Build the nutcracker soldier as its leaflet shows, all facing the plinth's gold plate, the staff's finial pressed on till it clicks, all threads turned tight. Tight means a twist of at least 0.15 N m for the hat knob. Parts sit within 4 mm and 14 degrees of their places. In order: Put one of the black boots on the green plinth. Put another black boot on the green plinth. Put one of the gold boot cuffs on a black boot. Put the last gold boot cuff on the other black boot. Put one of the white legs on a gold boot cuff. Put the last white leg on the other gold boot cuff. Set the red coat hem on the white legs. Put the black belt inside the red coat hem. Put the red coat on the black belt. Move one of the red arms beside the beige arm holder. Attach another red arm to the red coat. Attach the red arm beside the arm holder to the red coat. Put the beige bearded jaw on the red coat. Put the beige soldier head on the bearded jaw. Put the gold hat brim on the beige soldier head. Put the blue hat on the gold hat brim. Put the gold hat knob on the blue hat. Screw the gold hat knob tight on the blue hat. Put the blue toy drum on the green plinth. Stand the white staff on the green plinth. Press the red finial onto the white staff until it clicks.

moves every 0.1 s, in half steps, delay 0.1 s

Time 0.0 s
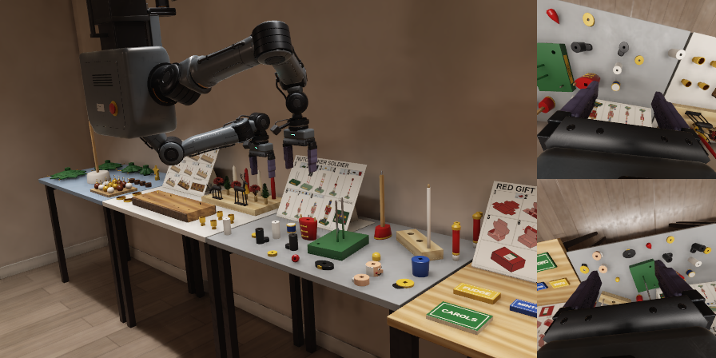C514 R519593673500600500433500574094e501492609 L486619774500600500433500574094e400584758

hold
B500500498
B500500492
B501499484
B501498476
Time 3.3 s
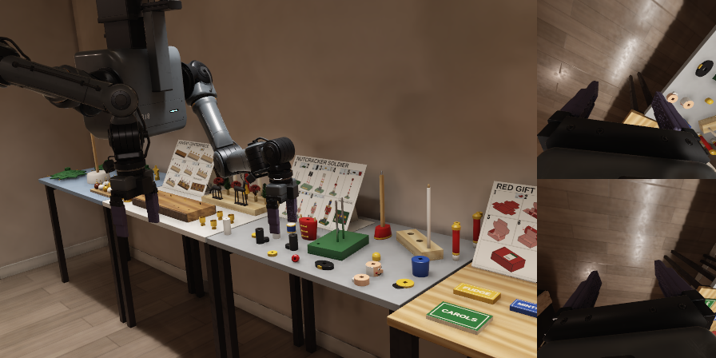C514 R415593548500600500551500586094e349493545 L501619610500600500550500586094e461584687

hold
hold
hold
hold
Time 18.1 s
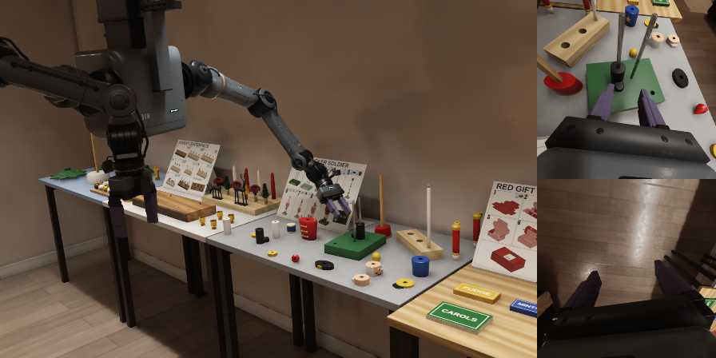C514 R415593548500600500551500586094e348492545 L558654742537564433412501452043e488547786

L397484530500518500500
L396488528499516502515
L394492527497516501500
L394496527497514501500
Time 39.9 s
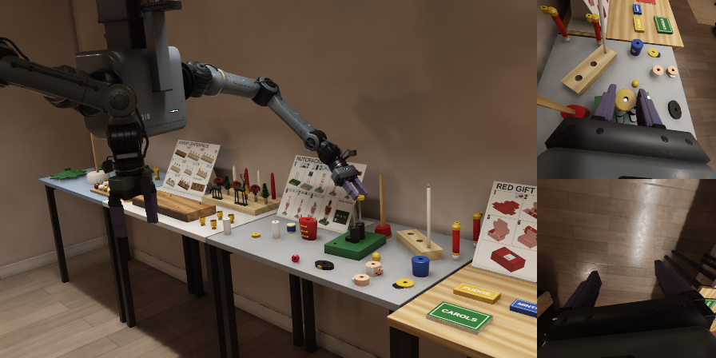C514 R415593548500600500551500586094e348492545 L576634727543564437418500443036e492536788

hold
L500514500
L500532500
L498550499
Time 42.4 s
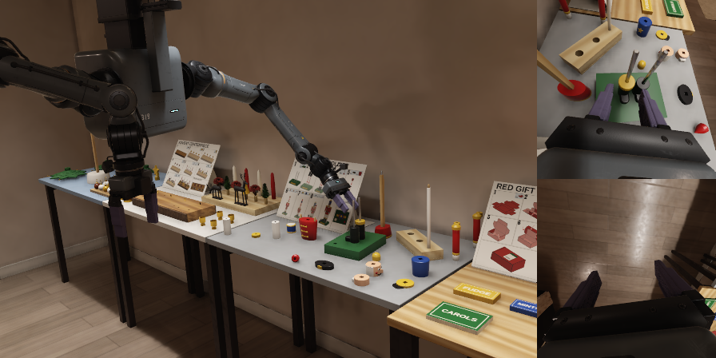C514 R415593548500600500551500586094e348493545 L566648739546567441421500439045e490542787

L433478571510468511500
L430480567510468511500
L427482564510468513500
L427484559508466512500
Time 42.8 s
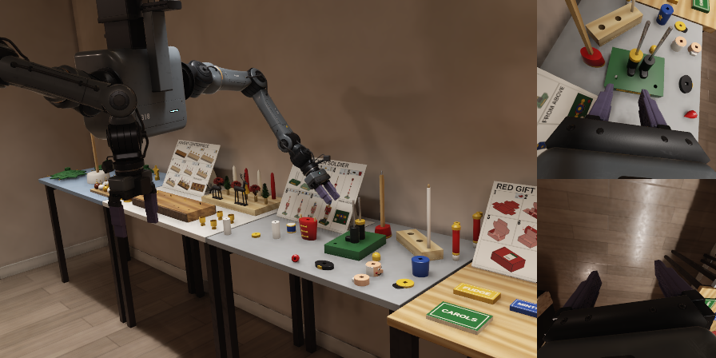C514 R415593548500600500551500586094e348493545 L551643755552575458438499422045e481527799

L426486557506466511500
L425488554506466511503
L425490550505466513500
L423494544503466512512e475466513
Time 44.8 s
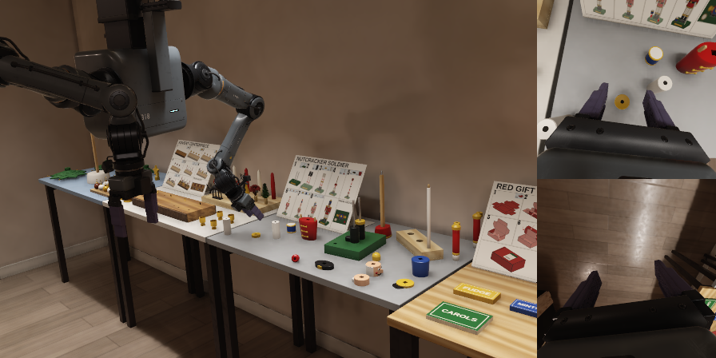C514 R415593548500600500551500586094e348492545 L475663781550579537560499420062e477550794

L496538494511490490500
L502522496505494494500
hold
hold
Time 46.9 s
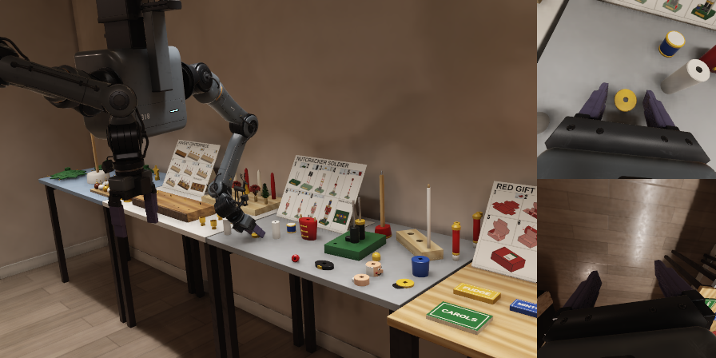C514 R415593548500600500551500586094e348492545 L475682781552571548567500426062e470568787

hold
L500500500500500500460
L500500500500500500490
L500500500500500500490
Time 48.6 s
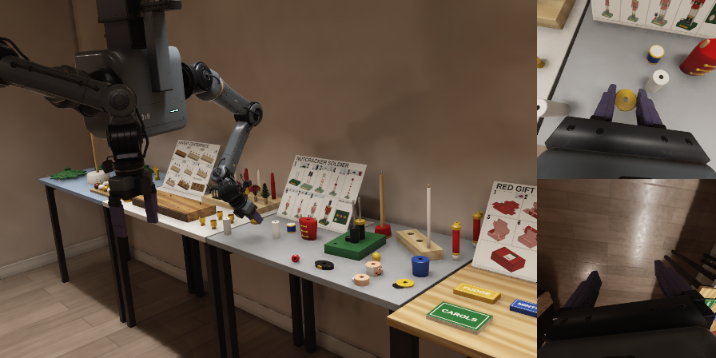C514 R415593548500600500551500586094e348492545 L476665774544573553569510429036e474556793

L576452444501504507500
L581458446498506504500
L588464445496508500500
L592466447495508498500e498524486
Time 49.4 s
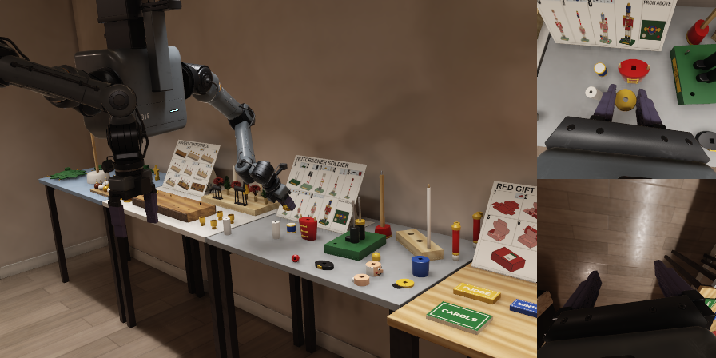C514 R415593548500600500551500586094e348492545 L512645749543576549562514423036e467562793

L590470446495508491500
L588468445495508491500
L589468443496506489500
L585468442496504489500
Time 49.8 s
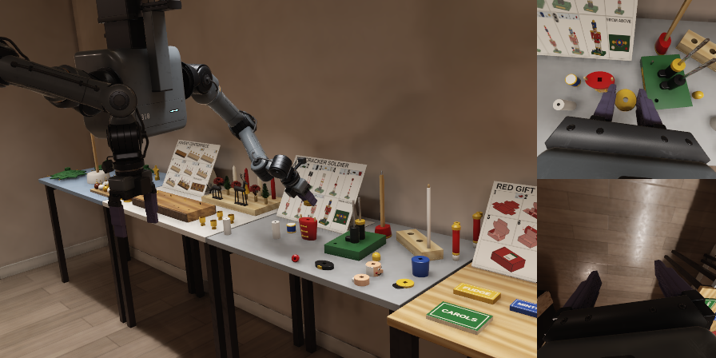C514 R415593548500600500551500586094e348492545 L532638737550575544558508419036e468570786

L577468445496504489500
L566470451496504489500
L545480463499502493500
L528486477500500496500
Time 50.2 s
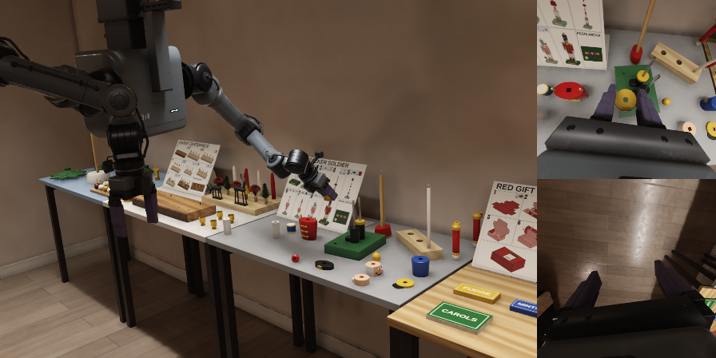C514 R415593548500600500551500586094e348492545 L548632727556572541557502418036e475573776

L513494490
hold
hold
hold
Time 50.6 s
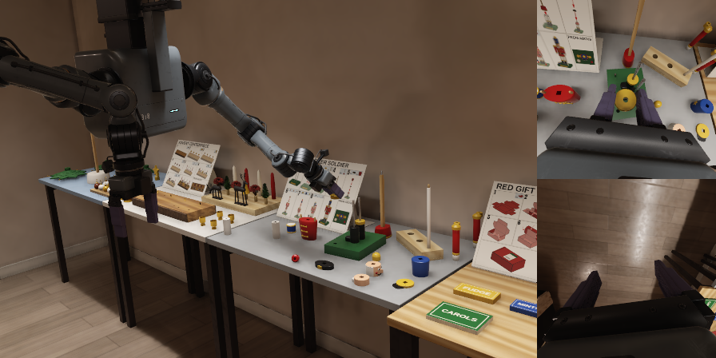C514 R415593548500600500551500586094e348492545 L553629722558571540557500418036e478574774

hold
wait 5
L513500501
L529502500
L545504498
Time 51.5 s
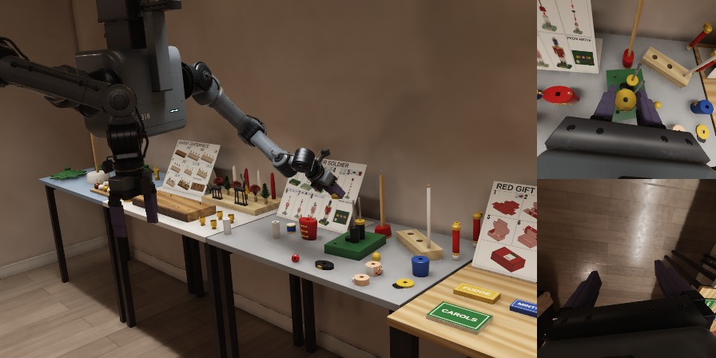C514 R415593548500600500551500586094e348492545 L554629723558571540557500418036e477574773

L554502498e495528463
L555502500e496528461
L547504499
L530508501
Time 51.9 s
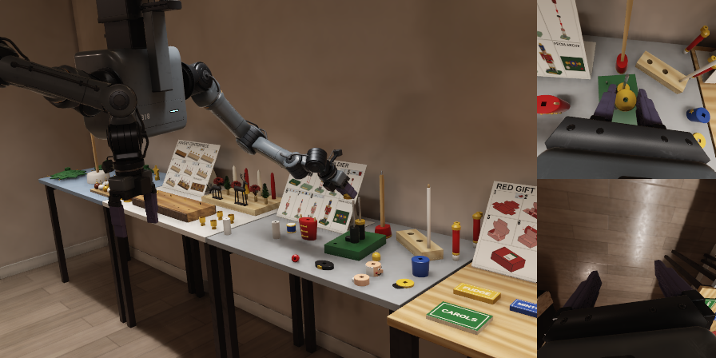C514 R415593548500600500551500586094e348492545 L567630723558571540557501418036e476580766

L513512499
L503516499498502499500
L500514500
L499510502
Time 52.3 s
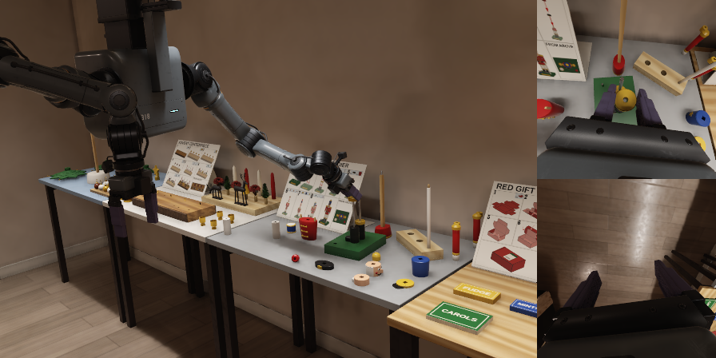C514 R415593548500600500551500586094e348492545 L569633723558571540556500417036e476582762

L500508500
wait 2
L500500500
hold
L500502500
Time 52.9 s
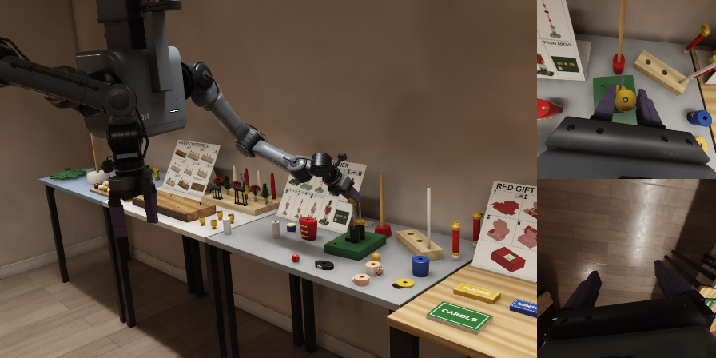C514 R415593548500600500551500586094e348492545 L570635723559571539556500417036e475583762

L500514500
L500532500
L498550499
L500562500
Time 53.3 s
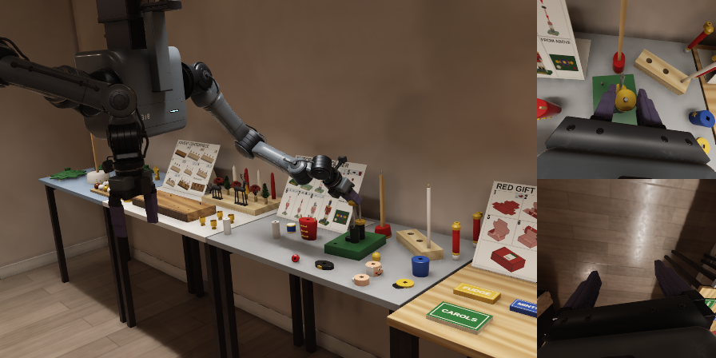C514 R415593548500600500551500586094e348493545 L570637723558571540556500417036e475584760

L500566500
L500564500
L498550499
L498536499
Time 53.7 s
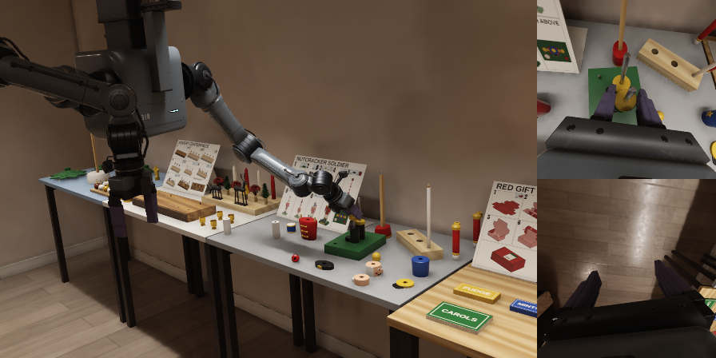C514 R415593548500600500551500586094e348492545 L570652723558571540556500417036e473587755

L500524500
L500514500e495506487
L500506500
hold
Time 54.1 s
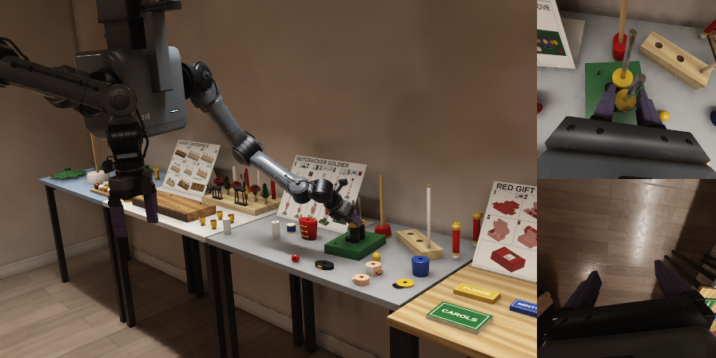C514 R415593548500600500551500586094e348492545 L570658723559571539556500417036e472589752

hold
L498502499500500500515
hold
hold
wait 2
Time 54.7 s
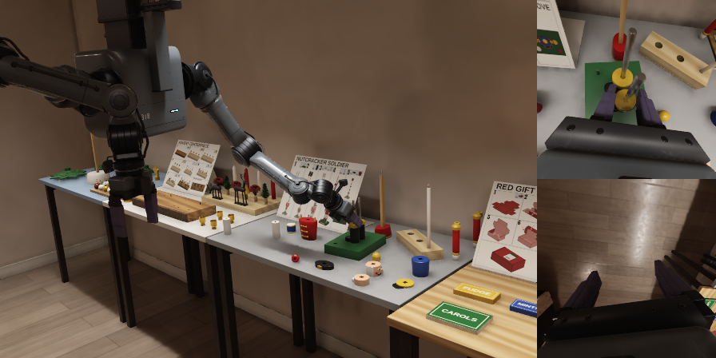C514 R415593548500600500551500586094e348492545 L570658723559571540556500417036e472589751

hold
L500496500
L490486493
L478472486
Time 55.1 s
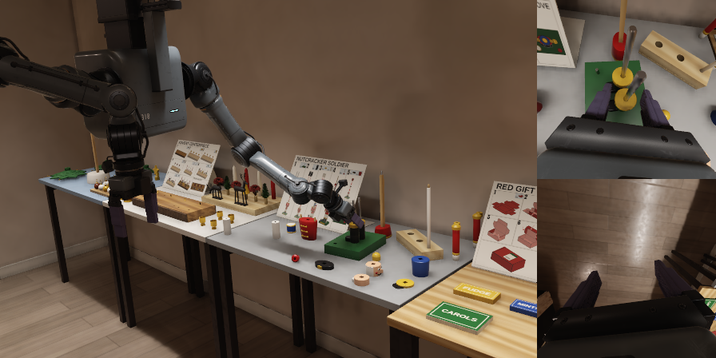C514 R415593548500600500551500586094e348492545 L569658722559571540556500417051e472589751

L464456477
L450444475
L432446489498498504500
L419452510498496505500
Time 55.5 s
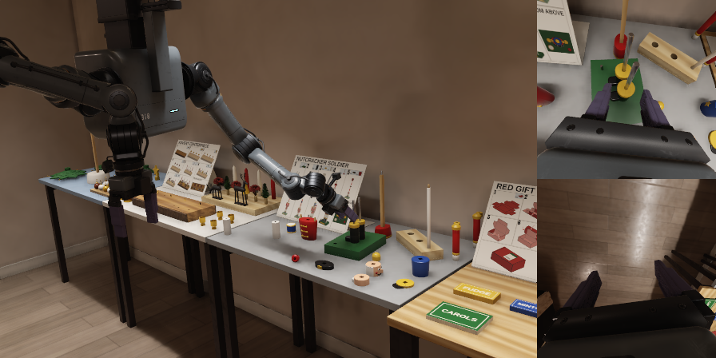C514 R415593548500600500551500586094e348492545 L562649718559571539556499417051e473586758

L411458528500496504500
L408462540501496503504
L409470551502494501500
L409476560503494499500
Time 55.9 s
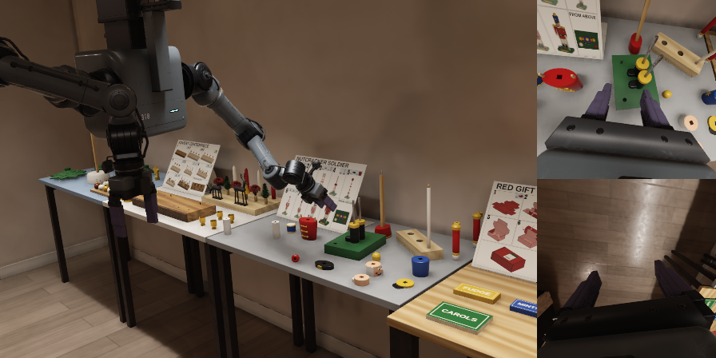C514 R415593548500600500551500586094e348492545 L545640721556573539557500418051e477574774

L412484568503494497500e534410552
L414492573503494497500e526414545
L417500577504494495500
L423510579504494495500
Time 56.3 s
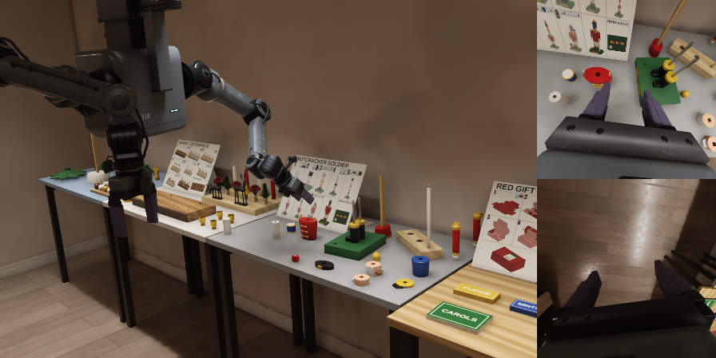C514 R415593548500600500551500586094e348492545 L523635736556571543561500421055e483555786

L426522581504494495500
L431534581504494495500
L438546580502494496500
L444556576502494496500
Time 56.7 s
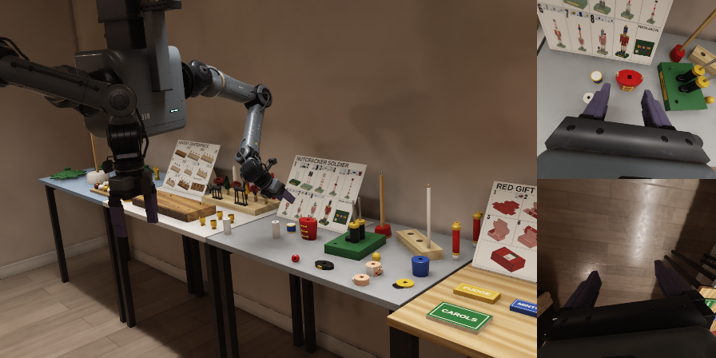C514 R415593548500600500551500586094e348492545 L506640754557567548564500423055e486542791

L454564567503494497500
L467564553503496499500
L477552538
L488532523
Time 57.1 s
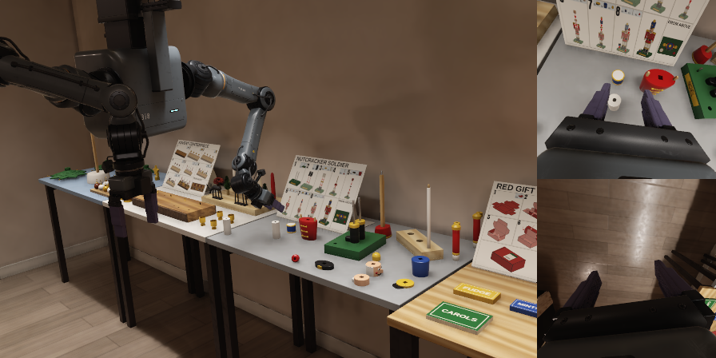C514 R415593548500600500551500586094e348492545 L496653768557564551567500426055e488545787

L495514511500498500500
hold
L500500500
hold
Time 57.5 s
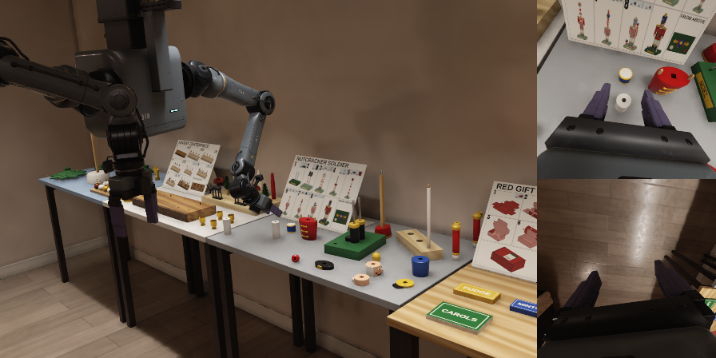C514 R415593548500600500551500586094e348492545 L495658771557564552567500426055e488548786

hold
L502518501
L503536503
L503554503
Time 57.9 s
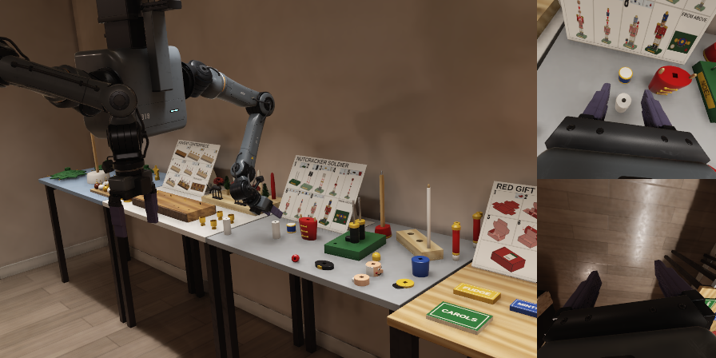C514 R415593548500600500551500586094e348492545 L495661772557564552567500426055e487549786

L506562505
L505552502
L504534502
L502516501
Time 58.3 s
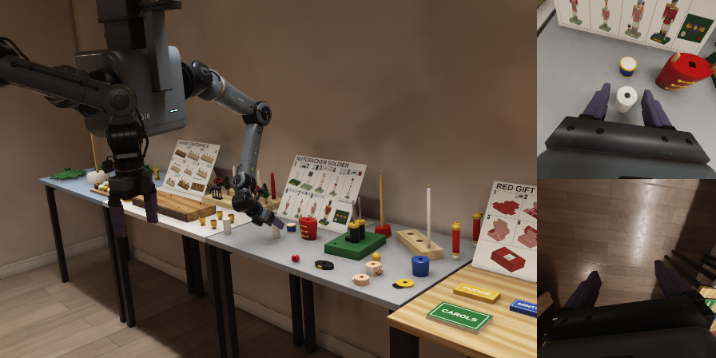C514 R415593548500600500551500586094e348492545 L496672772557564552568500426055e484558784

hold
hold
L500500500500500500460
L500500500500500500460
L500500500500500500460
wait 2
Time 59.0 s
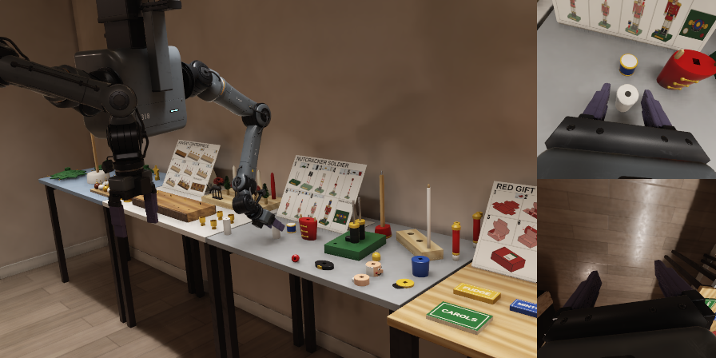C514 R415593548500600500551500586094e348492545 L496673772557564552567500426055e483559783

L500500500500500500460
L500500500500500500468
hold
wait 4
L500482500
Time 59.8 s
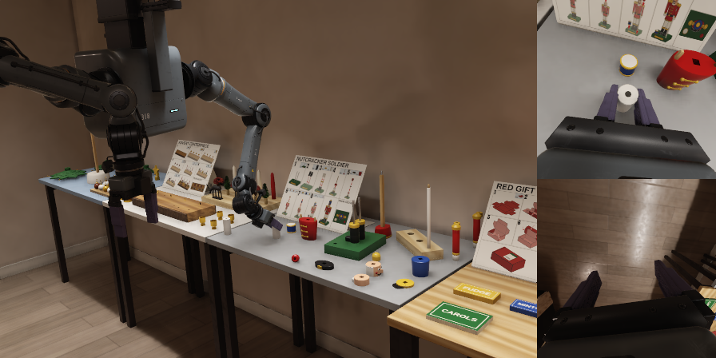C514 R415593548500600500551500586094e348492545 L496673773557564552567500426031e483559783

L501462498
L507442490500496500500
L511430481503490499500
L526430472503488499500
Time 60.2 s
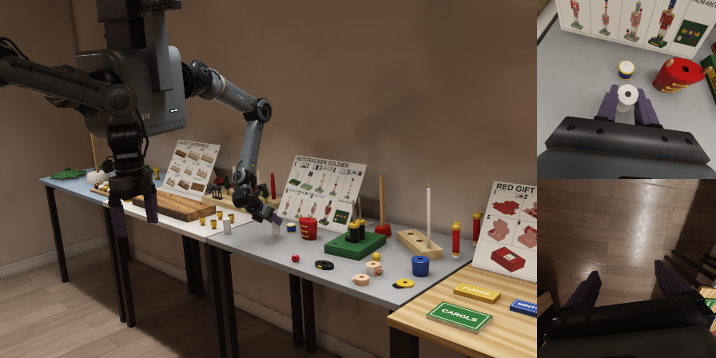C514 R415593548500600500551500586094e348492545 L497666771556564552568500427031e484554786

L541434468503488499500e471490531
L558434469504490500500
L570436470504494502500
L583440476
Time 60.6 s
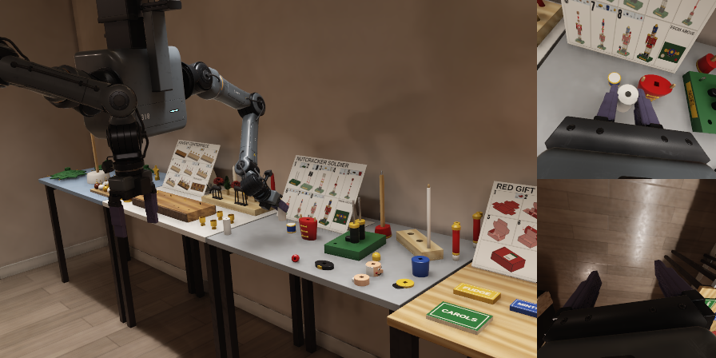C514 R415593548500600500551500586094e348492545 L503652766551564558574501433031e477551794

L589444478501500503500
L590448479
L592452480501502503500
L596454482501504503500
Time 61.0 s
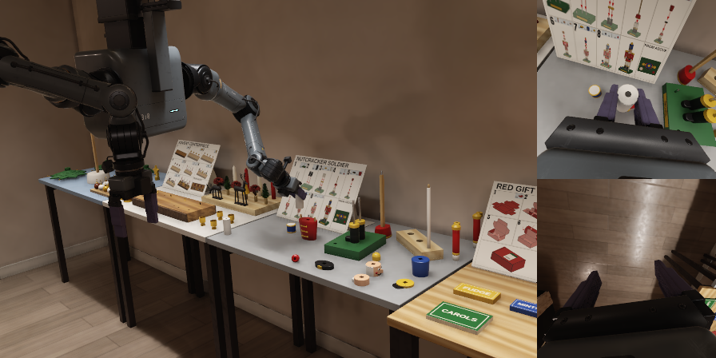C514 R415593548500600500551500586094e348492545 L521639760549564559575504434031e472554795

L594456481501504503500
L595460479502504501500
L598462478500504500500
L597466475499504502500
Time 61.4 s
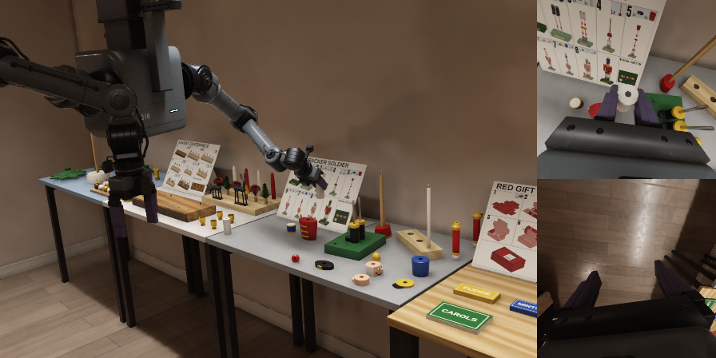C514 R415593548500600500551500586094e348492545 L545628756548565559574506433031e470564790

L596470471499504502500
L595474464498502499500
L593478458497500497500
L579488452496498494500
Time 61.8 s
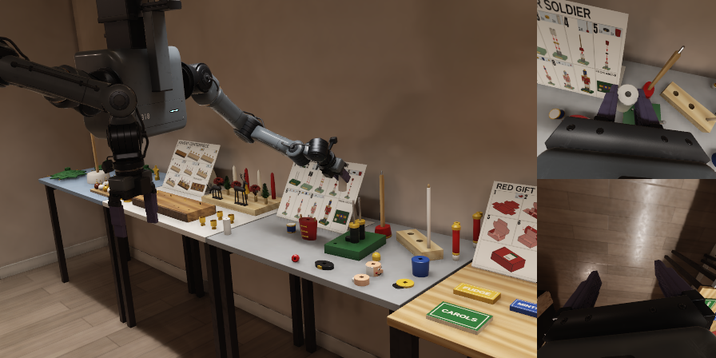C514 R415593548500600500551500586094e348492545 L566621750549566558572507431031e475572778

L561498446497496492500
L539504452497494492500
L520504465496494494500
L508504482
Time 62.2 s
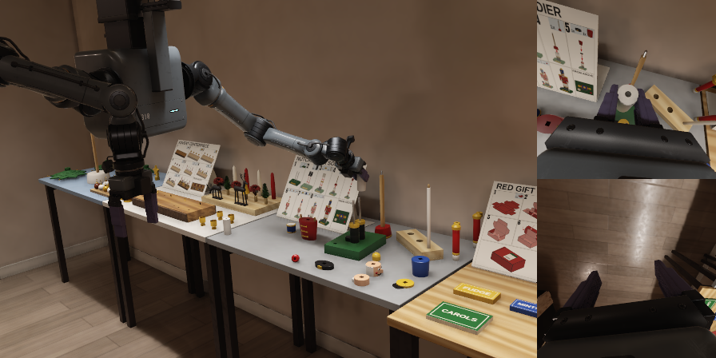C514 R415593548500600500551500586094e348492545 L581620740550565558575502434031e486573765

hold
hold
hold
hold
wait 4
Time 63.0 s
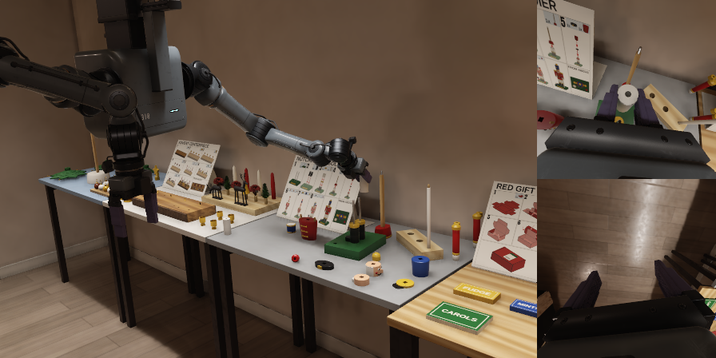C514 R415593548500600500551500586094e348492545 L582621737550565558576500435031e487573763

L491502491
L482502481
L475504473501500498500
L475506473
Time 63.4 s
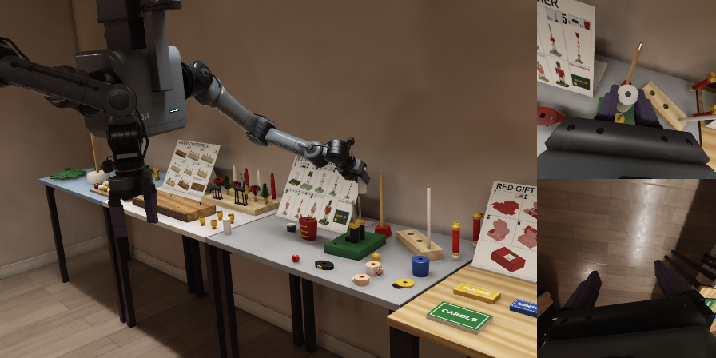C514 R415593548500600500551500586094e348492545 L579621734550564558576500435031e487573763

L482512481
L493516492
L497516497
L498514499
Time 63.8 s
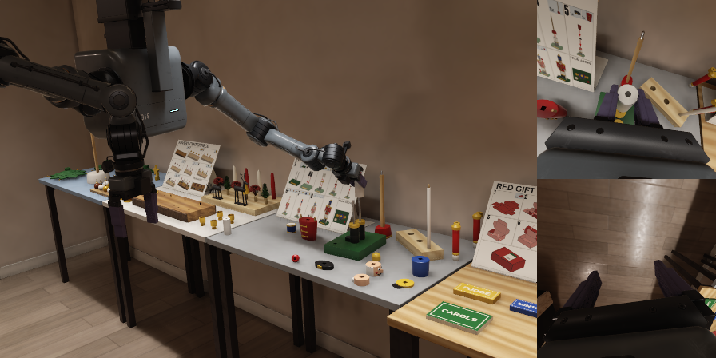C514 R415593548500600500551500586094e348492545 L576624731550564558576500435031e487573763

L500510500
L502508501
hold
hold
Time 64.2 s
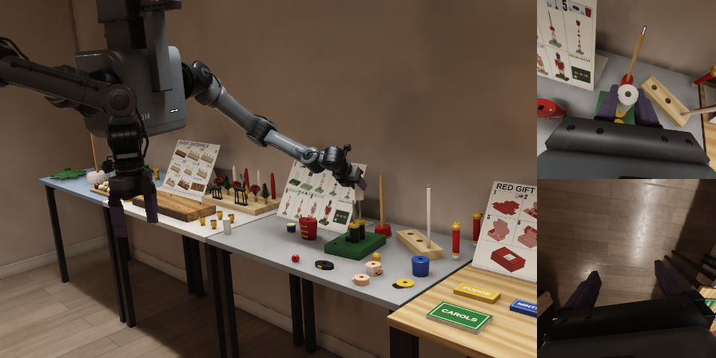C514 R415593548500600500551500586094e348492545 L576626731550564558576500435031e487573762

hold
L500512500
L500528500
L498546499e495518476
L498556499
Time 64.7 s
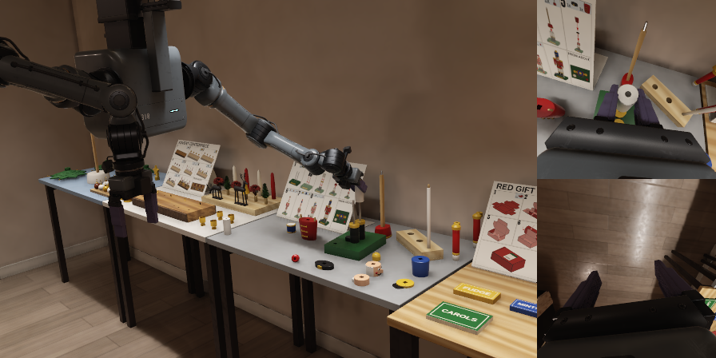C514 R415593548500600500551500586094e348492545 L576629731550564558576500435031e487574761

L498560499
L502556501
L500544500
L498530499
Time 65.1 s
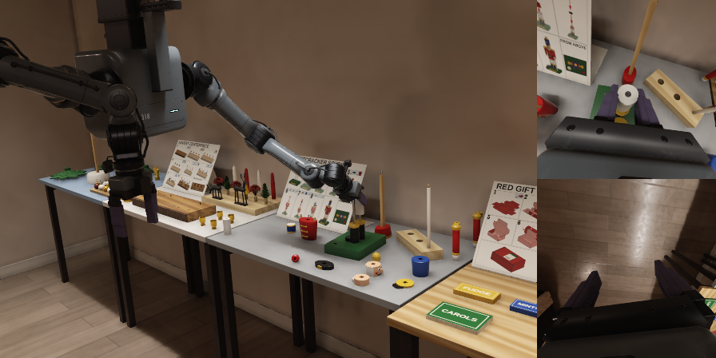C514 R415593548500600500551500586094e348492545 L576642731550564558576500435031e485579754

L500518500
L500510500
L500504500
L500502500
